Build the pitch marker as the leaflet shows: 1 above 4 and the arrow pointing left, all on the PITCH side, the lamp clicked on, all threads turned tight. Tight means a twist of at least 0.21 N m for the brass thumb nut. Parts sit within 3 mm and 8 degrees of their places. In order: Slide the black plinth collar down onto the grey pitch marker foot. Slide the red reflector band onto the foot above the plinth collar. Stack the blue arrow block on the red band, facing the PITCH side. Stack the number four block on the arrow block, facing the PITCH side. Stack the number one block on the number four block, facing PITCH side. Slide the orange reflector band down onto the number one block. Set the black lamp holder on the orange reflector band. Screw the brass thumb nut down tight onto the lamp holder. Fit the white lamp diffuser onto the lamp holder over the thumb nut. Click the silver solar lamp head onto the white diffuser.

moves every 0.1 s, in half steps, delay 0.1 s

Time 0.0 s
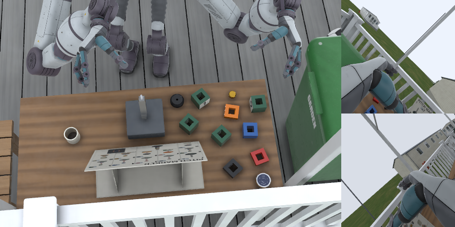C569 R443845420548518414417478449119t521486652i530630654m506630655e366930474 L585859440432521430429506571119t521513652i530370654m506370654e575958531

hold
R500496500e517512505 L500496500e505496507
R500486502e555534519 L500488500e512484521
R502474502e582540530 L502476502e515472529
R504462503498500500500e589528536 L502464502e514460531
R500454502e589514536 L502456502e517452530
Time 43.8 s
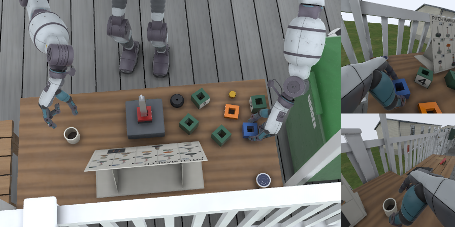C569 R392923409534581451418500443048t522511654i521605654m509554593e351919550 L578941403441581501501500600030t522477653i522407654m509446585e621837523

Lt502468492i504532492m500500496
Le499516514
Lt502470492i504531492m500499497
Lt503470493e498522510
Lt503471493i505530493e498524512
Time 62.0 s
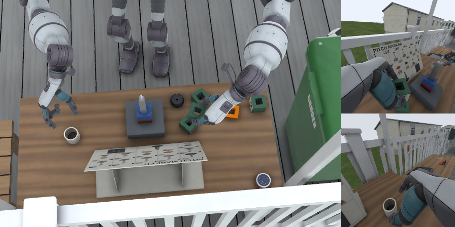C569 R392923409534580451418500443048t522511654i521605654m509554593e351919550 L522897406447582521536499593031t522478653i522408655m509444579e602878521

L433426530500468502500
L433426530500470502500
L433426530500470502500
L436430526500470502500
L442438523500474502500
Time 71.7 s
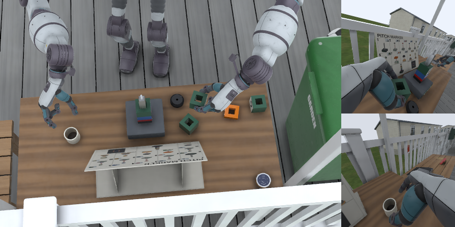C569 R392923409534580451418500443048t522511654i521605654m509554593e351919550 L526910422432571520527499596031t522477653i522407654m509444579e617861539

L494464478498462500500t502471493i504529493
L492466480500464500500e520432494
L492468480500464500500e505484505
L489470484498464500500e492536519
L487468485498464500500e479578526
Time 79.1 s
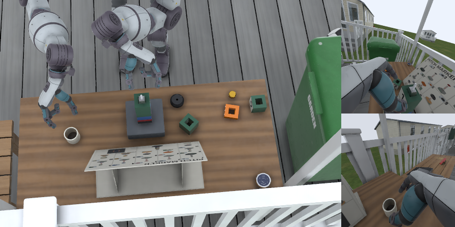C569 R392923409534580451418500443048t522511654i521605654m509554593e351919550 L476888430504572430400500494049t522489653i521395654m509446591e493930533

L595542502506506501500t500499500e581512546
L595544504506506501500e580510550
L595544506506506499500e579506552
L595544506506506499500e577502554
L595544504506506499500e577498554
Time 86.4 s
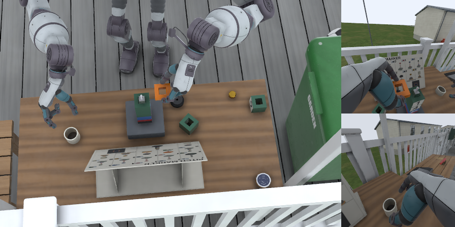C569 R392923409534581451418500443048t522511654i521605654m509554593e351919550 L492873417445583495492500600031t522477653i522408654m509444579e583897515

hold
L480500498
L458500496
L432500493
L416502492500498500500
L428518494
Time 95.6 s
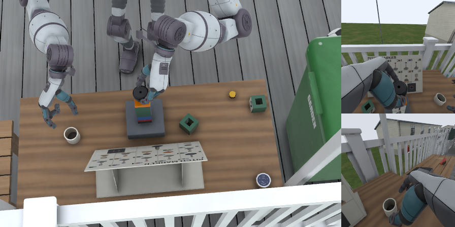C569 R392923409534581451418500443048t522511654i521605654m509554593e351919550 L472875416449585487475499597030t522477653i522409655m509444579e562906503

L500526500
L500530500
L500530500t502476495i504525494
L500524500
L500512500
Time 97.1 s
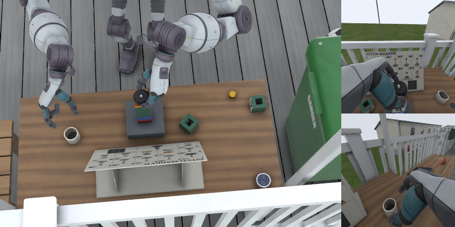C569 R392923409534581451418500443048t522511654i521605654m509554593e351919550 L472883416448585487475500597033t522479653i522407655m509444579e563909509

L517486505t500506500i500493500m500501504
L533476508t500509500i500490500m500500507
L547466511t500509500i500491500m500500507e538478503
L558456513t500505500m500500508e548470505
L564452517m500500507
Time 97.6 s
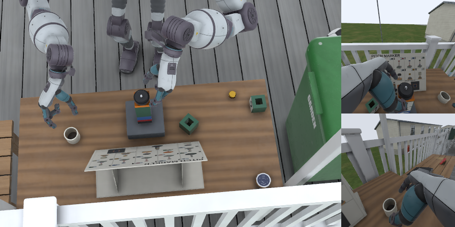C569 R392923409534580451418500443048t522511654i521605654m509554593e351919550 L482876418448585487474500597049t522490653i522395655m509445587e571904510

L554460515m500501505
L537472509
L518486503m500500501
hold
hold
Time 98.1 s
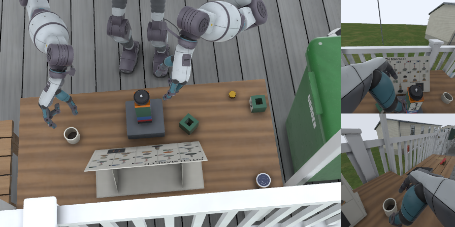C569 R392923409534581451418500443048t522511654i521605654m509554593e351919550 L491869421448585487475500597049t522490653i522395655m509446592e577901512

L500500500
hold
hold
hold
L502500500
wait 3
Lt500501500i500498500m500500501
Lt499506501i502492501m499499514
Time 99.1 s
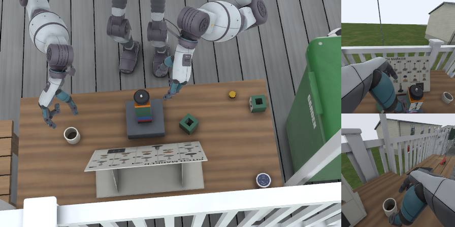C569 R392923409534581451418500443048t522511654i521605654m509554593e351919550 L491869421449585487475500597049t522490653i522395655m509446593e577900512

Lt500514501i506488501m498488538
Lt500519499i507482499m499453555
Lt500517497i507485498m501429543
Lt500510498i507490498m502449521
Lm502472502
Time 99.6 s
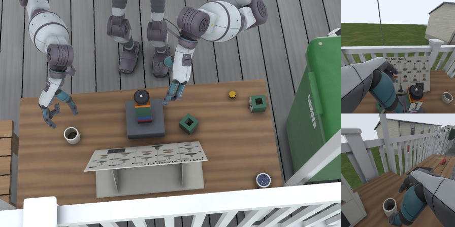C569 R392923409534581451418500443048t522511654i521605654m509554593e351919550 L491869421448585487475500597115t521513652i532372654m508382655e577900512

Li502498500m501488500
hold
hold
L507506504500496498500t500497501i500507501m500506500
L519516508503490496500t500493501i500511501m500510499
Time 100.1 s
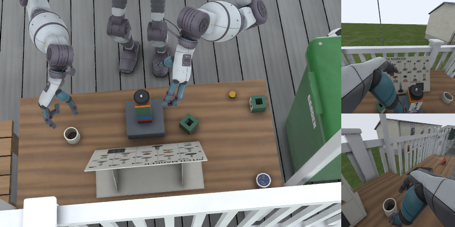C569 R392923409534581451418500443048t522511654i521605654m509554593e351919550 L491870421449585487474500597119t521514652i534370654m509371655e577900512

L534528513504484493500t500491501i500512500m500511499
L548536517506478489500t500490501i500510500m500510500
L557544521507472487500t500490500i500509500m500510500
L565550523509468485500t500489500i500510500m500510500
L568554526509468485500t500489500i500511500m500510500
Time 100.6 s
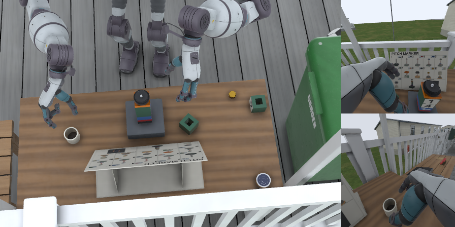C569 R392923409534581451418500443048t522511654i521605654m509554593e351919550 L504879425459589482456498590090t521499653i533389655m509388654e581901520

L566554525509468485500t500490500i500511500m500510500
L567556523509468485500t500490500i500510500m500511500
L569556524511468486500t500490500i500510500m500511500
L569556524513466486500t500490500i500505500m500511500e517494528
L569554522513466486500t500490500i500505500m500505500e514494523
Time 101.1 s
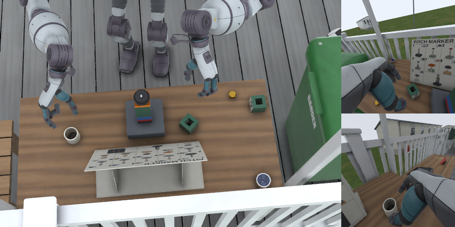C569 R392923409534580451418500443048t522511654i521605654m509554593e351919550 L523894431475595480431497572057t521483653i533406655m509405654e586901533

L569554522513466486500t500502500i500501500m500499500
L569556522514468489500t500494499i500506499m500504499
L569558522516468489500t500499500i500501500m500502500
L567554521516468489500t500495500i500502500m500502500e518486514
L560548518514470491500t500492499i500503500m500503500e558442497
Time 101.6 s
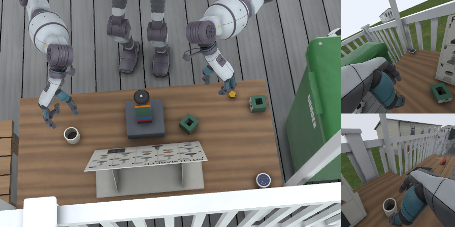C569 R392923409534581451418500443048t522511654i521605654m509554593e351919550 L544911438491599488411497545045t521475653i533410654m509410654e589900541

L554540515512474492500t501482497i499509499m500508498e583408484
L552538514511478494500t500499500i500500501m500500501e578406479
L550538514511478494500t500506501i500496501e561418479
L548536515511478494500m500495501e545432480
L538526512509482496500e529450487
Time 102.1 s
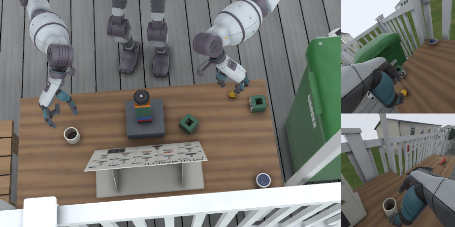C569 R392923409534581451418500443048t522511654i521605654m509554593e351919550 L557921442498600496403499525039t522471653i533412655m509412655e605882537

L525520507506488499500e516472493
L512508502e507488497
Le502496498
L500498500
hold
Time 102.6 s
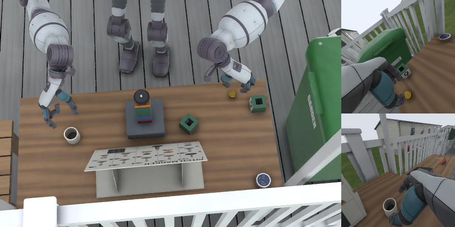C569 R392923409534581451418500443048t522511654i521605654m509554593e351919550 L562924443499600500402499518042t522473653i533410655m509410654e609874536

L500504500
L496516499500498498500
L494532501
L492546500
L494554501
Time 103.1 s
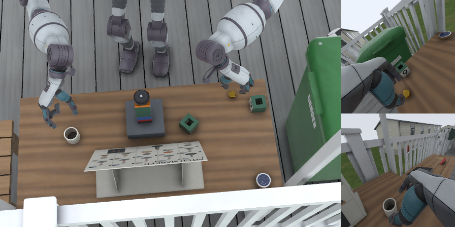C569 R392923409534581451418500443048t522511654i521605654m509554593e351919550 L561929443500600500402500517042t522473653i533410655m509410654e608876535

L496554501e491516504
L498548502t500497500i500504499m500502500
L500532500t500494500i500507499m500505500
L500520500500500500500t500491500i500510500m500509500
Lt500496500i500504500m500510500
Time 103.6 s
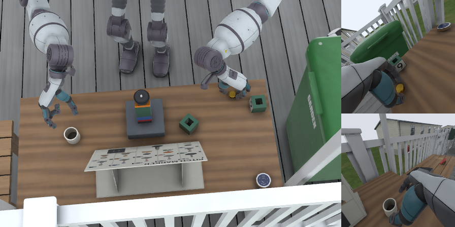C569 R392923409534581451418500443048t522511654i521605654m509554593e351919550 L560941443500600500402500517034t522469653i533416654m509414654e605881537

Lt500497500i500504500m500505500
Lt500497500i500499500m500499500
hold
Lt499500500i500501500m500502500
Lt500491497i500506498m500508498
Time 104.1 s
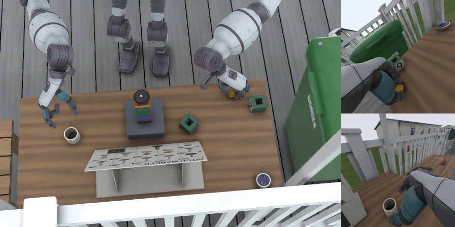C569 R392923409534581451418500443048t522511654i521605654m509554593e351919550 L560941443500600500402500517024t522464653i533419655m509419655e605881537

Lt502481494i499511497m499512496
Lt502483495
L500498500t501491498i499504500m499507498
L500484500t500495499i500501500m500505498
L496464499t500494498m500506498
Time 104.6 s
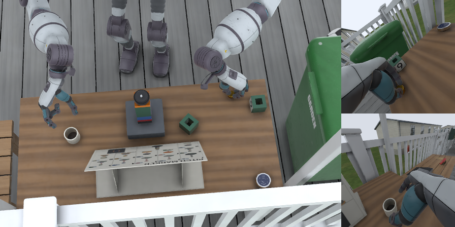C569 R392923409534581451418500443048t522511654i521605654m509554593e351919550 L560941443500600500402500517008t523455651i533427653m508424654e605881537

L483446495500502500500m500504498
L467442492500504500500t499510503i501495502m500495502e508470459
L462446488500506500500e523436435
L463458489e524426429
L461468490502504500500e515434434
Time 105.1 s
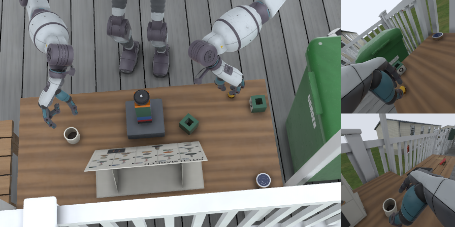C569 R392923409534581451418500443048t522511654i521605654m509554593e351919550 L554927442501600499402501520015t522459653i534424654m509423654e608874529

L461470490502506500500e508438436
L461470490502506502500e504442440
L461472490502504502500e499448443
L461470490502504502500e497450444
L461472490500504502500e492452446
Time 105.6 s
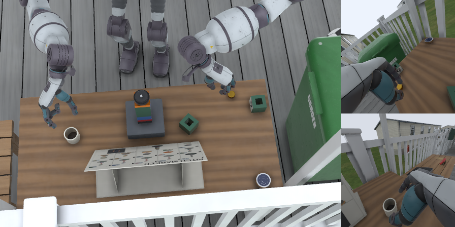C569 R392923409534581451418500443048t522511654i521605654m509554593e351919550 L543919439501600500403501525018t522461653i534423654m509423654e609858512

L461472490500504500500e490454445
L460470488502506500500e486454444
L455468489502506502500e482456446
L455466489502506502500e478452445
L455466489502506500500e476452444
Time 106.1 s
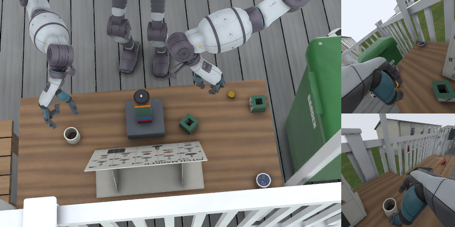C569 R392923409534581451418500443048t522511654i521605654m509554593e351919550 L531911437500600500404501529018t522461653i534423654m509423654e606846497

L447462488500506500500e471452439
L440458486500506500500e464448434
L434452483502508500500e456444432
L424444481502510500500e449438429
L416440480502510500500e439434425
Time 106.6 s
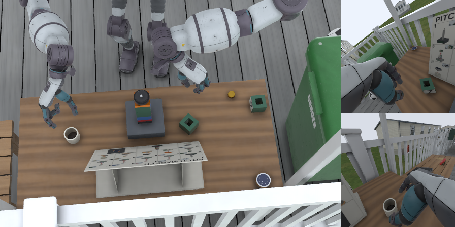C569 R392923409534581451418500443048t522511654i521605654m509554593e351919550 L516900433501600500407501536018t522461653i534423654m509423654e597832480

L414440479502510500500e435436428
L412438479500510500500e430438433
L412438479500510500500e426434439
L414438479502510502500e423414446
L418440482502510502500e423394456
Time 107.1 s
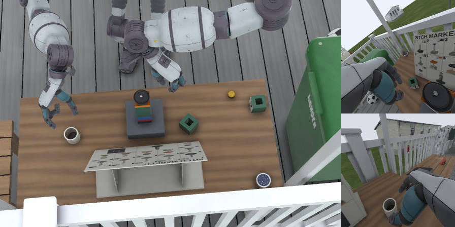C569 R392923409534581451418500443048t522511654i521605654m509554593e351919550 L492883428501600500410501544018t522461653i534423654m509423654e579815461

L426444483500510500500e423390467
L442456487500508500500e437408479
Re500502500 L463474491e459442490
L485486495e482472497
hold
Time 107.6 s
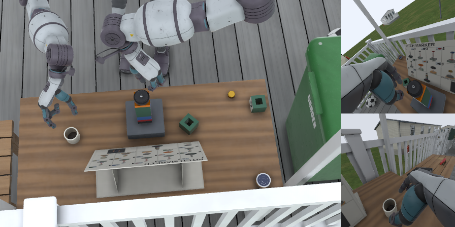C569 R392924409534581452418501443048t522511654i521605654m509554593e351919550 L477872425501600501413501550018t522461653i534423654m509423654e561790453

hold
hold
L515510505500502500500t500503500i500497500m500497500e511486508
L533522508t500506500i500493500m500494500e525476519
L559534512500504500500t500509500i500491500m500491500e546492527
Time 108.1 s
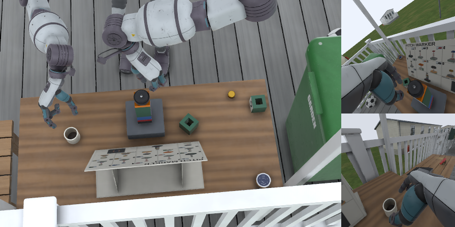C569 R392923409534581451418500443048t522511654i521605654m509554593e351919550 L479873425501600500414500551021t522463653i534422654m509421654e562788454

L578544517500506500500t500509500i500491500m500491500e568516536
L588552519e579528542
L590554520500504502500e580530548
L588556521500506500500e585550555
L588552521500506500500e584550561
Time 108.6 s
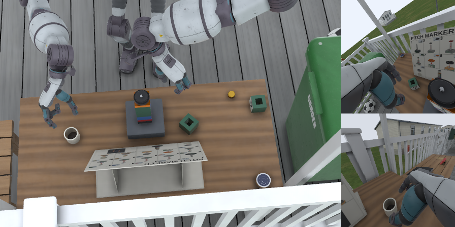C569 R392923409534581452418500443048t522511654i521605654m509554593e351919550 L503888430500600500416500555041t521473653i534411654m509411654e584795467

L590554522500506500500e579538566
L590556520498506500500
L590554522498506500500
L590554522500504500500e575548586
L588554521500504500500e571560593
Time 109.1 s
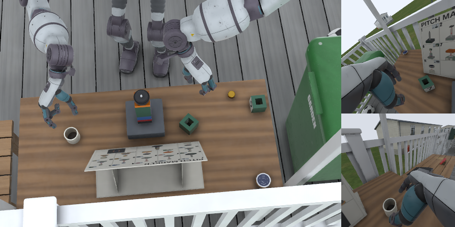C569 R392923409534580451418500443048t522511654i521605654m509554593e351919550 L524901435500600500419500559041t521473653i534411654m509411654e601803482

L590556522500506500500e564556598
L590556522498506500500e558548601
L590554522498506500500
L588552519
L580550518500504502500
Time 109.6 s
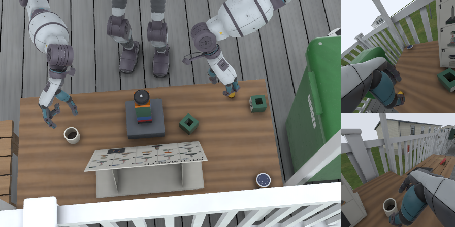C569 R392923409534580451418500443048t522511654i521605654m509554593e351919550 L548916440500600501422500563041t521473653i534411654m509411654e617816508

L562540514500504502500
L545526511498502500500
L524512505
L506504501
hold
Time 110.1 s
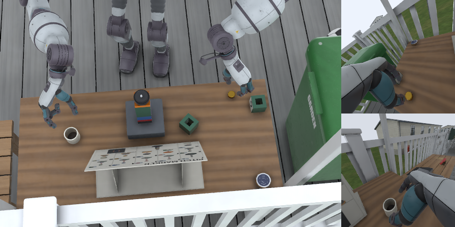C569 R392923409534581451418500443048t522511654i521605654m509554593e351919550 L561924443500600500424500565041t521473653i534411654m509411654e623819523

hold
hold
hold
L498516502
L495534503
L495552503
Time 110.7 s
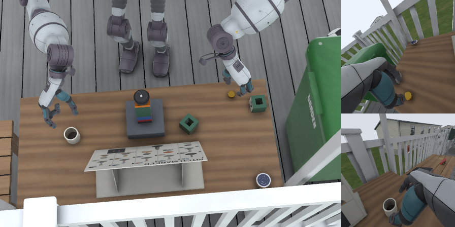C569 R392923409534581451418500443048t522511654i521605654m509554593e351919550 L561925443500600500424500565041t521473653i534411654m509411654e623819522

L497562504500502500500
L497562504e490522476
L498552502t500498500i500501500m500501500e491526482
L500536502t500495500i500505500m500505500
L500522500t500491500i500508500m500508500
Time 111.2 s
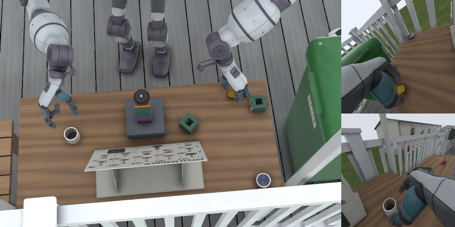C569 R392923409534581452418500443048t522511654i521605654m509554593e351919550 L560940444500600500424500565041t521472653i534411654m509411654e620824515

Lt500491500i500510500m500510500
L500504500t500494499i500503499m500503499
Lt500502500i500501500m501500500
Lt501491498i499505499m500505498
Lt502479494i498511497m500511496
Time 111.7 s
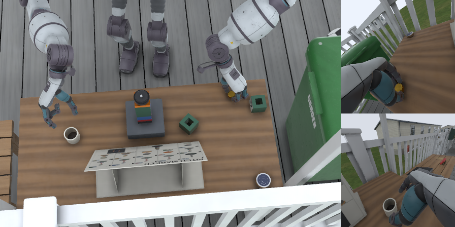C569 R392923409534581451418500443048t522511654i521605654m509554593e351919550 L560943444500600500424500565025t521465653i534419654m509419654e619825514

Lt503469489i498516495m499516494
Lt503472490m499514495
Lt502474491i498514496
L500496500t502477492i498513496m499512495
L500480500t501478493i498512497m500511496
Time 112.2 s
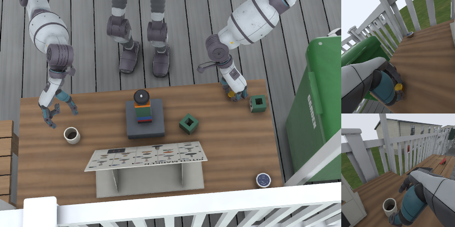C569 R392923409534581451418500443048t522511654i521605654m509554593e351919550 L560943444500600500424500565020t522462652i534422654m508422654e619825514

L496460499t501481494i498510497m500510496
L480438496t501482495m500509497
L461426490500502500500t501484495i498509497m500508497
L438426482500506500500t501485496i499508498
L423432477500508500500t501486496m500507497e481490451
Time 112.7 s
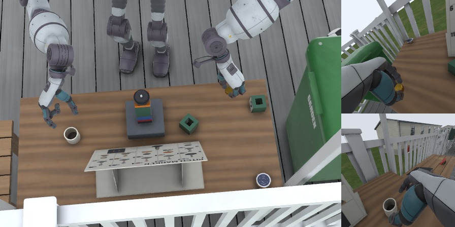C569 R392923409534580451418500443048t522511654i521605654m509554593e351919550 L554929442500600499425500566021t522462653i533422654m509421654e620823516

L417436476502508500500i499507498e473488438
L418436474502508500500t500486496e470488435
L417438476500508500500t500487497
L417438478500508500500
L417436476502508500500
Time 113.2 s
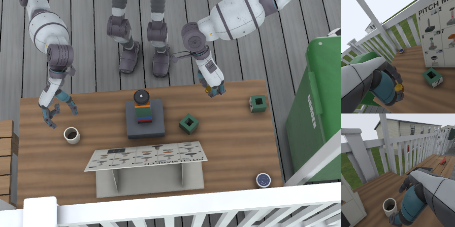C569 R392923409534581451418500443048t522511654i521605654m509554593e351919550 L530910436500600499431500572021t521463653i534422654m509421654e612820498

L417436476502508500500e457478430
L417436476500508500500e453474430
L417436476500508500500e448476431
L419436476500508500500t501487496i499506498m500506498e446476434
L419434476500508500500e441470436
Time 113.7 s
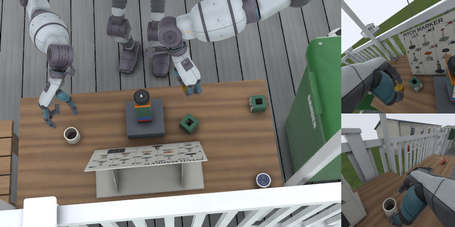C569 R392923409534581451418500443048t522511654i521605654m509554593e351919550 L510894430500600500436500577021t521463653i534422654m509421654e602815483

L419436478502508500500
L417438478500508500500t501486496
L419438476500506500500t501485496i499507498m500507497
L425442479500506500500t501484496i499508498m500508497e438468451
L442454483500506500500e456468467
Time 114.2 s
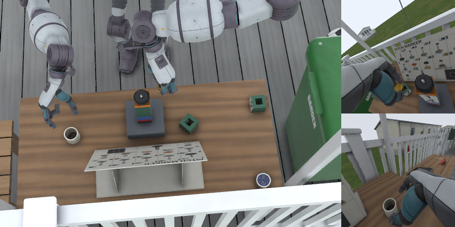C569 R392923409534581451418500443048t522511654i521605654m509554593e351919550 L488877424500600500441500581021t521463653i534422654m509421654e585808466

L462468488
L481484494500502502500
Lt501486496i498507498m499507498
hold
hold
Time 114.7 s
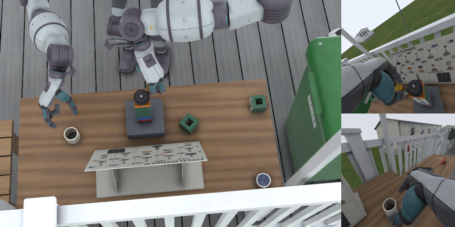C569 R392923409534581451418500443048t522511654i521605654m509554593e351919550 L480871422500600500443500582021t521463653i534422654m509421654e578803461

L487504493t501487496i499506498m500506497
L471506484
L460510476t501488497
L458510473t501486496i499507498m500507498
L471512480t501483495i499508497m500508497
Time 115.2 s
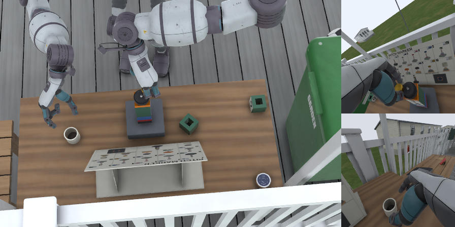C569 R392923409534581451418500443048t522511654i521605654m509554593e351919550 L474873418500600500443500582021t521463653i534422654m509421654e573804457

L485510491
L496510499t501482495i498509498m500509497e493498496
L500510500i498509498
L500512500m499510497
L500514500
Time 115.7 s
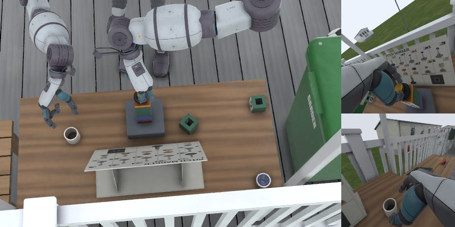C569 R392923409534581451418500443048t522511654i521605654m509554593e351919550 L471876416499600500443500582021t522463653i534422655m509421654e568805455

Lt501484495m499509496
Lt501485496i499508498m500507497
hold
Lt501486496i499507498
L502504500500504500500t501482495i498509497m500508497
L502504500500524498500t502473491i498514496m500513495
L502504500502548498500t502471489i498514495
